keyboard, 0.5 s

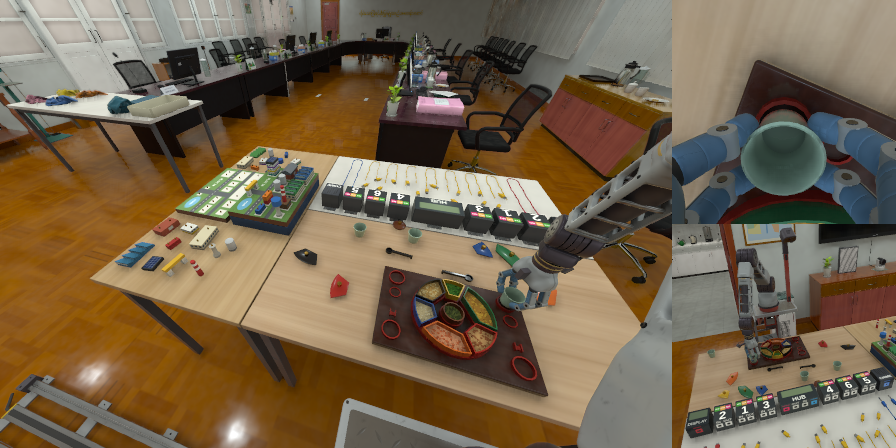R 522 601 343, 0 100 -1, 14 -1 -99, 31, tips 19 -24 146, 18 24 146, -18 23 146, -18 -24 146. Base. Head 15 42. Camera 674, 0 67 74, 100 0 0

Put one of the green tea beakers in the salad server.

> f13 x15
